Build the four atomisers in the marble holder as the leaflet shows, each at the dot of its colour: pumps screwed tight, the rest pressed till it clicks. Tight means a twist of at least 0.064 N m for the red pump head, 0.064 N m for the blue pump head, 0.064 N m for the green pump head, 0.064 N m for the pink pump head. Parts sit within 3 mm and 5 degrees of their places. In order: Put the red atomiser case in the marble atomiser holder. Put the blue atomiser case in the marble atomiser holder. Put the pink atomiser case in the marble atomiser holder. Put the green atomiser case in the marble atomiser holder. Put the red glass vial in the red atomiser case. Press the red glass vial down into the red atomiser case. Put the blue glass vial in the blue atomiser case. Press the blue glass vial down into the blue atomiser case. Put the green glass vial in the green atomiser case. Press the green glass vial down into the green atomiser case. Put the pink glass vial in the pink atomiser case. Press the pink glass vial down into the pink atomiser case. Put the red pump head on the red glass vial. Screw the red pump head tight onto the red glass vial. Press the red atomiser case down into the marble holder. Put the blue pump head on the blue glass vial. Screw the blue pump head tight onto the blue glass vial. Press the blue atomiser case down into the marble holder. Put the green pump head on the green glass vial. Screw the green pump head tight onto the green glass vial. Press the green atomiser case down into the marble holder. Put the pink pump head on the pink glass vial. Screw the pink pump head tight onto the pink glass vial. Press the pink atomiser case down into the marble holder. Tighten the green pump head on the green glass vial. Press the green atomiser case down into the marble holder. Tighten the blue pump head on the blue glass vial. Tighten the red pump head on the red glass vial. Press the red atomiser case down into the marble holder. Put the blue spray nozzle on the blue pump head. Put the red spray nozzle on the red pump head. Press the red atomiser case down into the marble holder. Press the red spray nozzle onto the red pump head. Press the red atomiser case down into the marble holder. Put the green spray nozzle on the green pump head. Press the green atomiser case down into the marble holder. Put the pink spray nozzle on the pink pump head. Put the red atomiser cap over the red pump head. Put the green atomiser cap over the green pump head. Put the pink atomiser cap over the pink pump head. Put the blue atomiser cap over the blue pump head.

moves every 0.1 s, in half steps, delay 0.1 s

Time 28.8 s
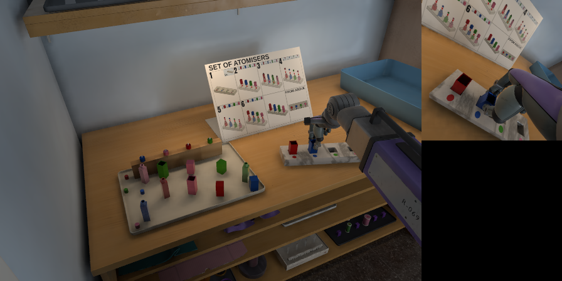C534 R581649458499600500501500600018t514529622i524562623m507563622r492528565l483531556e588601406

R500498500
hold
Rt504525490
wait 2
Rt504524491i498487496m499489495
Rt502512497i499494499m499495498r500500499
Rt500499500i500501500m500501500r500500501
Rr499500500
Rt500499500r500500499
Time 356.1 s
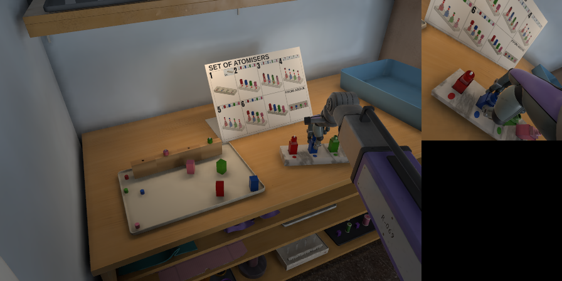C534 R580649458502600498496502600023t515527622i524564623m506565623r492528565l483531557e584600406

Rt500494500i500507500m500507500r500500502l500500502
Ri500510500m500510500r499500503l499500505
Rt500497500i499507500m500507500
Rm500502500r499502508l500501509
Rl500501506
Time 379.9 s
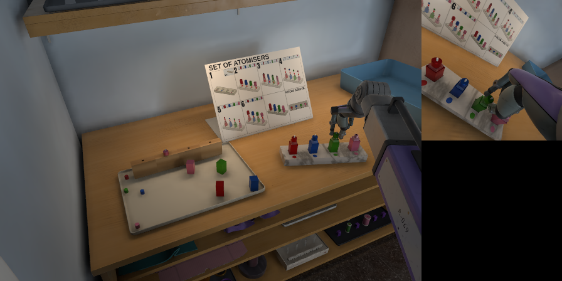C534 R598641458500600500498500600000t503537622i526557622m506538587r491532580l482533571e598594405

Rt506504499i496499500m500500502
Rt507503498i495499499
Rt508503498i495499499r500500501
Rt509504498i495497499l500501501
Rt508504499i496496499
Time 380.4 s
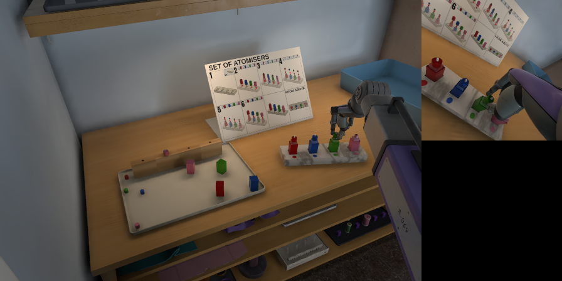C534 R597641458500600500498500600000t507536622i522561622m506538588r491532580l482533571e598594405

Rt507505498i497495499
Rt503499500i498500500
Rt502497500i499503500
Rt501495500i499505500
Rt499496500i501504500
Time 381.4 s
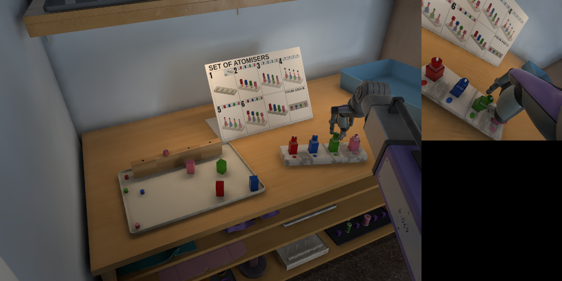C534 R598641458500600500498500600004t504532622i526564622m506538589r491532581l482533572e598594405

Rt504508499i497493498
Rt506508499i495493499
Rt506506499i497497499
Rt505505499i497498500
Rt506504499i497499500
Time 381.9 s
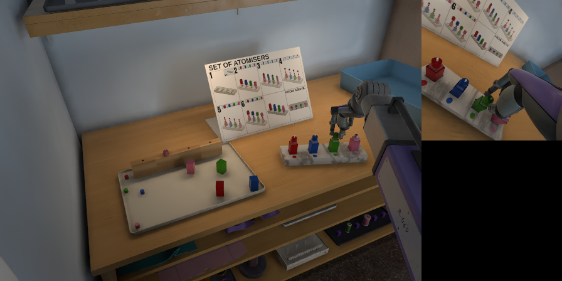C534 R597641458500600500498500600000t504537622i526557622m506539589r491532581l482533572e598594405

Rt507503498i496499499
Rt508503498i495499499
Rt509504498i495498499
Rt508504498i495497499
Rt507505498i496496499
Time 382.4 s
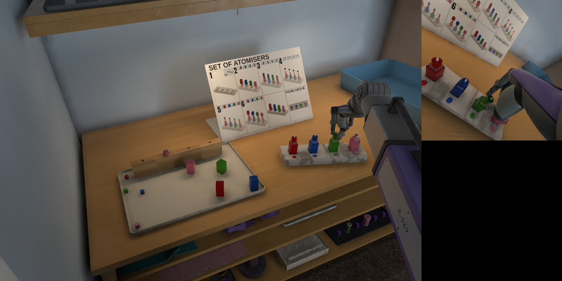C534 R598641458500600500498500600000t510535622i520561622m506538589r491532581l482533572e598594405

hold
Rt502498500i498502500
Rt502495500i499504500
Rt500495500i499504500
R501500498t495497500i504503500
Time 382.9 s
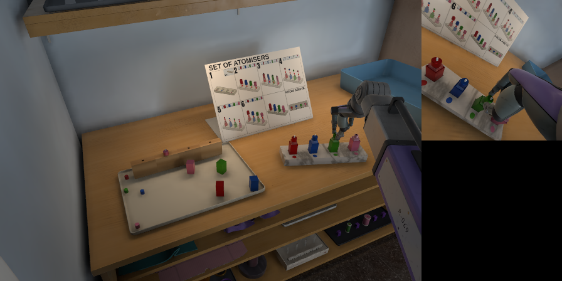C534 R598641458500600500498500600003t515533622i515564622m506538589r491532581l482533572e598594405

Rt489501500i510499500
Rt486506500i513495500
Rt490508500i510493500
Rt496508499i504493499
Rt502507499i498493499
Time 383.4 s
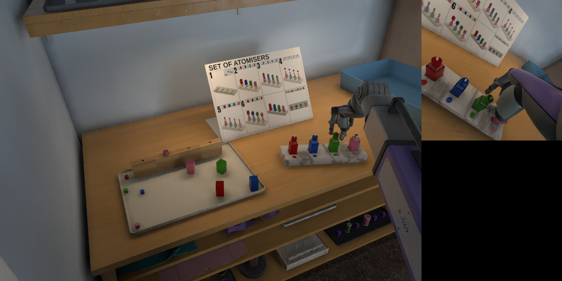C534 R598641458500600500498500600001t502534622i528563623m506538589r491532581l482533572e598594405

Rt505508499i495493499
Rt506506499
Rt505505499i497497499
Rt505504499i497498499
R501498498t506503499i496499499
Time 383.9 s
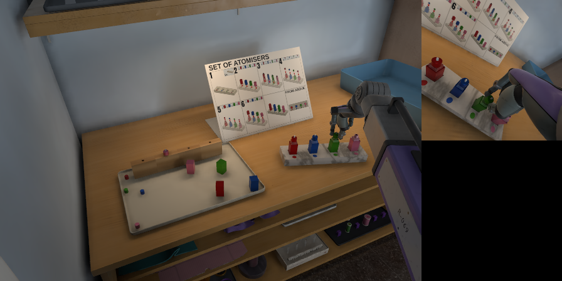C534 R598641458500600500498500600000t504537622i526557622m506539589r491532581l482533572e598594405

Rt508503498i496499499
Rt508503498i495498499
Rt508504498i495497499
Rt507504499i495496499
Rt506505499
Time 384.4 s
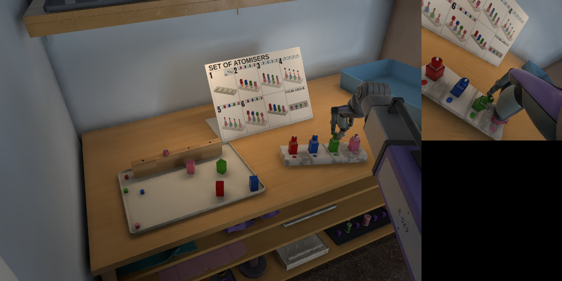C534 R598641458500600500498500600000t511535622i519562622m506538589r491532581l482533572e598594405

Rt503499500i498500500
Rt502496500i499503500
Rt502495500i500504500
Rt498496500i502503500
Rt492499500i508501500
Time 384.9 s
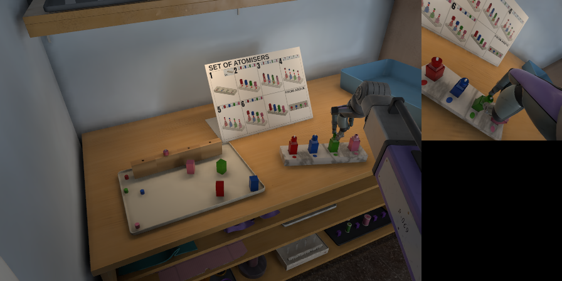C534 R598641458500600500498500600004t515532622i515565623m506538589r491532581l482533572e598594405

Rt487504499i512496499
Rt487507499i512494499
Rt493507499i506493499
Rt500507500i500493500
Rt505507500i496493499
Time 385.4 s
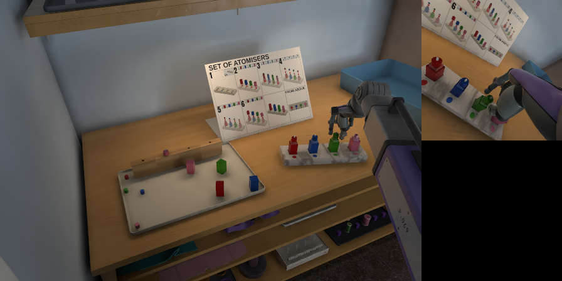C534 R598641458500600500498500600000t501535621i529561622m506538589r491532581l482533572e598594405

Rt506507500i496494499
Rt505505499i497497499
Rt505504499i497498499
Rt506504499i497498500
Rt507503498i496499499
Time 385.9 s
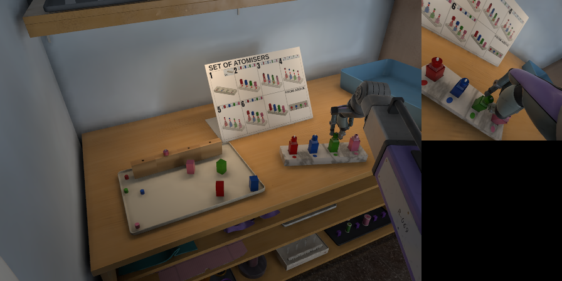C534 R597641458500600500498500600000t505537622i525558622m506539589r491532581l482533572e598594405

Rt508503498i495498499
Rt508503498i494497499
Rt508504498i495496498
Ri496495499
Rt505505499
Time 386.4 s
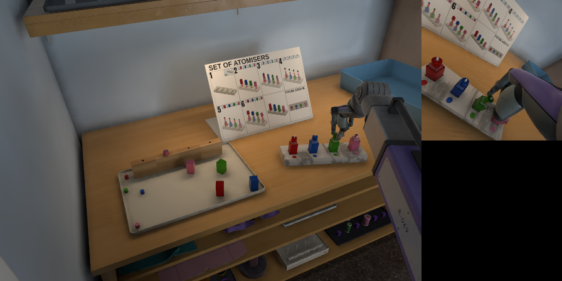C534 R598641458500600500498500600001t512535622i518562622m506538589r491532581l482533572e598594405

Rt502497500i498502500
Rt501495500i499505500
Rt499495500i500505500
Rt494498500i505502500
Rt489502500i511498499
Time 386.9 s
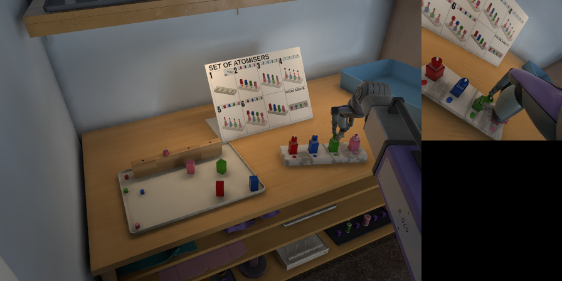C534 R598641458500600500498500600007t516530622i515567623m506538589r491532581l482533572e598594405

Rt486506500i513494500
Rt490507500i509493500
Rt497507499i502493499
Rt503508499i497493498
Rt506508499i495493498
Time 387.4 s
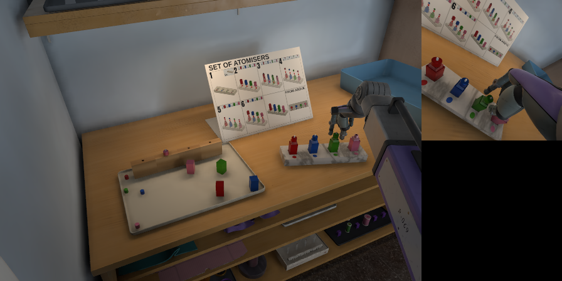C534 R598641458500600500498500600000t501536622i529560622m506538589r491532581l482533572e598594405

Rt506506499i497496499
Ri497497500
Rt506504499i497498500
Rt507503499i496498499
Rt508503499i496498499
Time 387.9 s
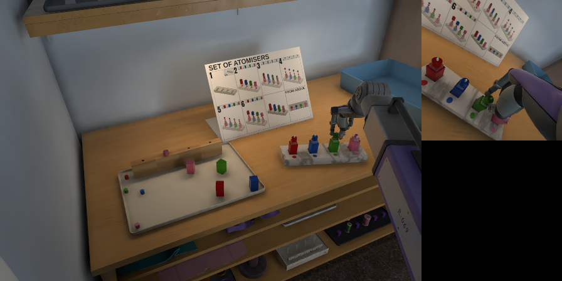C534 R597641458500600500498500600000t505537622i525558622m506538589r491532581l482533572e598594405

Rt508503498i495498499
Rt508504498i494497499
Rt507504498
Rt506505498
Rt503498500i499501500
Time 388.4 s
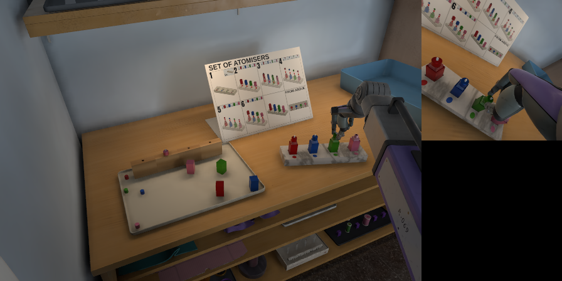C534 R598641458500600500498500600000t512535622i518563622m506538589r491532581l482533572e598594405

Rt502495500i499504500
Rt501495500i499504500
R500500500t496497500i503503500
Rt490500500i508500500
Rt486505500i512496500
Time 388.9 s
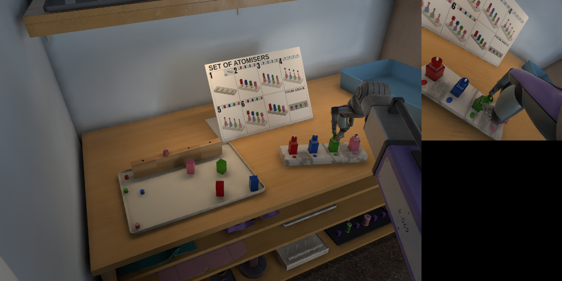C534 R598641458500600500498500600008t515530622i516567622m506538589r491532581l482533572e598594405

Rt488507500i512493500
Rt495507499i506493499
Rt501507499i499493499
Rt505508499i495493498
Rt506506500
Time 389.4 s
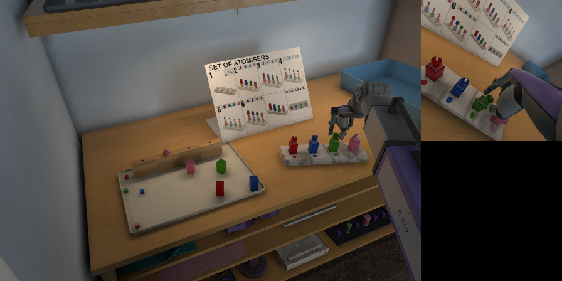C534 R598641458500600500498500600000t502536622i529559622m506538589r491532581l482533572e598594405

Ri497497499
Rt505504499i497498500
Rt506504499i496498500
R501498498t508503498i496498499
Rt508503498i495498499
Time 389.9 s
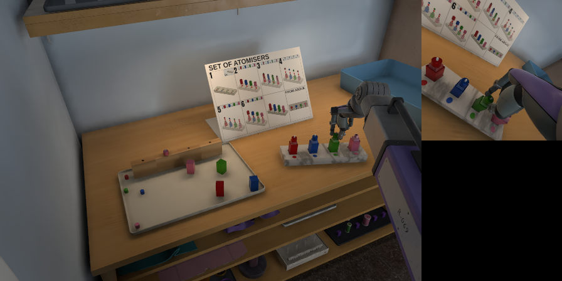C534 R598641458500600500498500600000t505537622i524559622m506538589r491532581l482533572e598594405

Rt509504498i495498499
Rt508505498i495497499
Rt507505498
Rt504500500i498501500
Rt503497500i499503500
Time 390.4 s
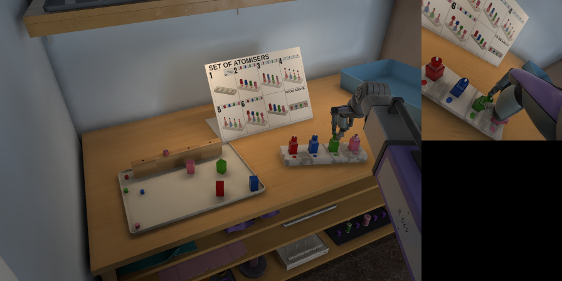C534 R598641458500600500498500600001t514534622i516562622m506538589r491532581l482533572e598594405

Rt502495500i499505500
Rt499496500i501504500
Rt492499500i506501500
Rt487503500i511497500
Rt486507500i512494500
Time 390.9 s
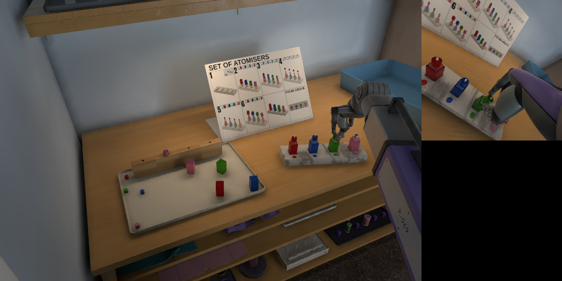C534 R598641458500600500498500600008t516530622i516567622m506538589r491532581l482533572e598594405

Rt492507499i508493499
Rt499507499i502493499
Rt504507499i497493499
Rt505508499i495493499
Rt505505499i496496499
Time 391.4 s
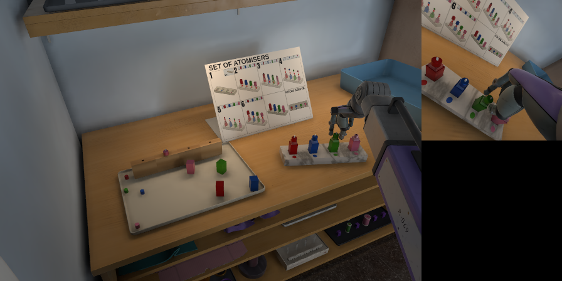C534 R598641458500600500498500600000t503537622i528558622m506538589r491532581l482533572e598594405

Rt505504499i497498499
Rt506504499i497499500
Rt507503499i496499499
Rt508503498i495499499
Rt509503498i495498499
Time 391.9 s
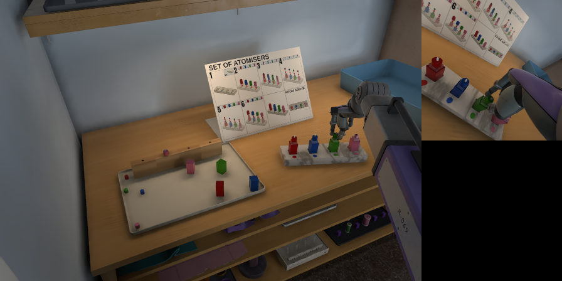C534 R597641458500600500498500600000t506536622i523559622m506538589r491532581l482533572e598594405

Rt508504498i495496499
Rt507505498
Ri498495499
Rt502498500i498502500
Rt502495500i499505500
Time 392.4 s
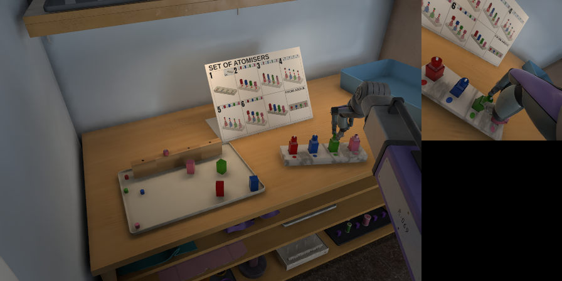C534 R598641458500600500498500600001t515534622i516563622m506538589r491532581l482533572e598594405

Rt500495500i499505500
Rt495497500i504503500
Rt489501500i510499499
Rt486506500i513495499
Rt490508500i510493499
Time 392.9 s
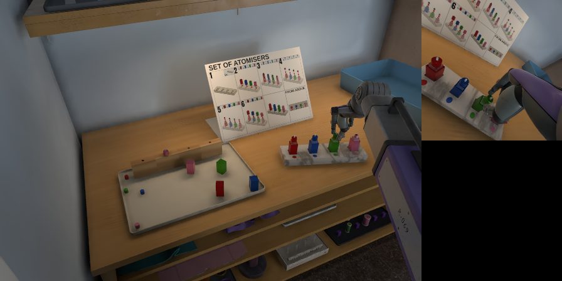C534 R598641458500600500498500600008t513529622i517567623m506538589r491532581l482533572e598594405

Rt496508500i504493500
Rt502507499i498493499
Rt505508499i495493499
Rt506506499
R501500498t505505499i497497499
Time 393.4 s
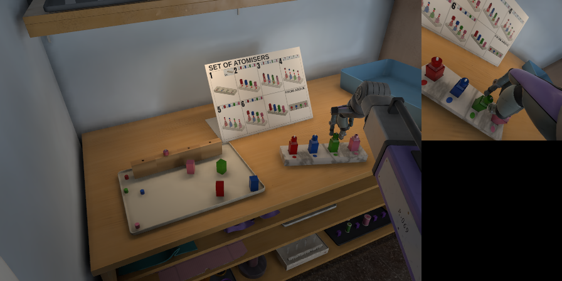C534 R598641458500600500498500600000t503537622i527557622m506538589r491532581l482533572e598594405

R501500498t506504499i498498500
Rt506504498i496499499
Rt508503498i496499499
Rt509503498i495499499
Rt509504498i495498499
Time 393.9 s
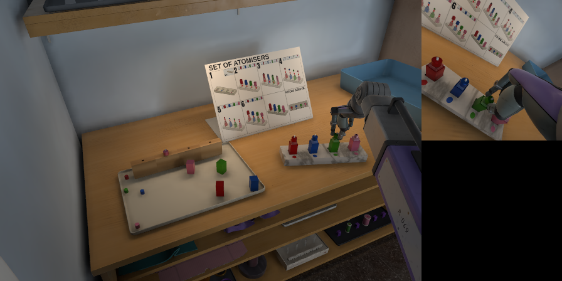C534 R598641458500600500498500600000t506536622i522559622m506538589r491532581l482533572e598594405

Rt508505499i495497499
hold
Rt503499500i498501500
Rt501496500i499504500
Rt501495500i500505500
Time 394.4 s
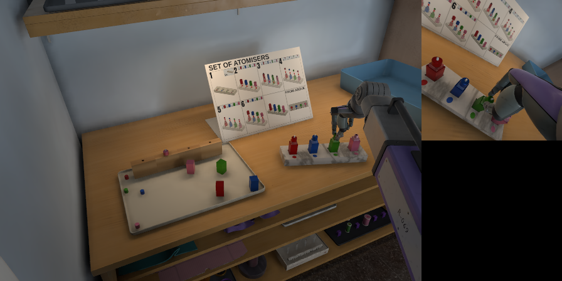C534 R598641458500600500498500600001t516534622i516563622m506538589r491532581l482533572e598594405

Rt497496500i502504500
Rt491499500i507500500
Rt487504499i512496499
Rt487507500i512494499
Rt493507500i507494499
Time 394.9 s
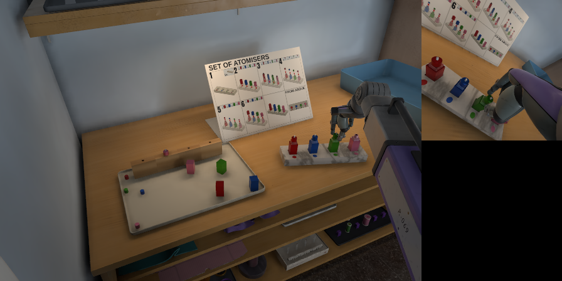C534 R598641458500600500498500600006t508531622i522566623m506538589r491532581l482533572e598594405

Rt500507499i500493499
Rt505508499i496493499
Rt506508499i496493499
Rt505505499i497497499
Rt505504499i497498499
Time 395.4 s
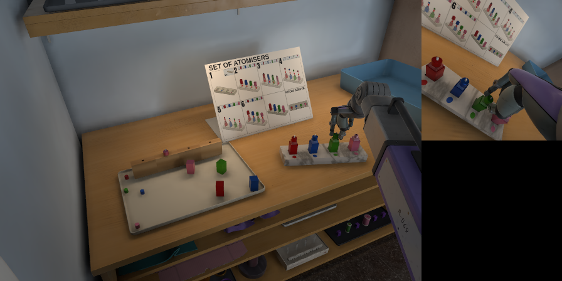C534 R598641458500600500498500600000t504538622i526557622m506538589r491532581l482533572e598594405

Rt506504499i496499500
Rt507503499i496499499
Rt508503498i495499499
Rt509503498i495498499
Rt509504498i495497499
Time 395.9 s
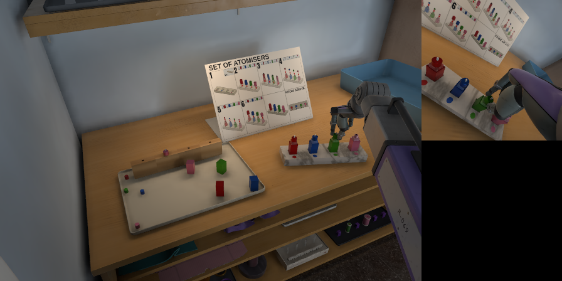C534 R597641458500600500498500600000t508536622i522560622m506538589r491532581l482533572e598594405

hold
Rt505505499i498495499
Rt502497500i498502500
Rt502495500i499505500
Rt500495500
